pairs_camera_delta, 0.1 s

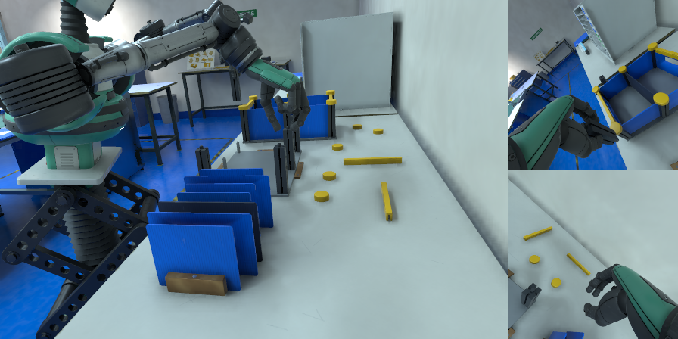R 63 -93 723, 11 93 36, 99 -6 -13, 18, tips 15 30 124, 24 63 126, 6 64 125, -10 40 66, -22 39 60. L -67 -340 1253, 11 93 36, -19 38 -91, 21, tips 15 -28 124, 23 -64 125, 6 -64 125, -10 -43 56, -22 -42 51. Base. Camera 1184, -10 -93 -35

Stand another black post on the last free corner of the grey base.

R: position x=+0 y=+0 z=+0 grip=+1 thumb thumb_x=+0 thumb_y=+0 thumb_z=+0 index index_x=+0 index_y=+0 index_z=+0 middle middle_x=+0 middle_y=+0 middle_z=+0 ring ring_x=+0 ring_y=+0 ring_z=+0 little little_x=+0 little_y=+0 little_z=+0 | L: position x=-3 y=+48 z=-46 rotation rx=-0.6 ry=+0.5 rz=+0.4 grip=-15 thumb thumb_x=+1 thumb_y=-16 thumb_z=-4 index index_x=-1 index_y=+7 index_z=-2 middle middle_x=+0 middle_y=+9 middle_z=-3 ring ring_x=+0 ring_y=+0 ring_z=+0 little little_x=+0 little_y=+0 little_z=+0 | base forward=+0 left=+0 turn_left=+0.0
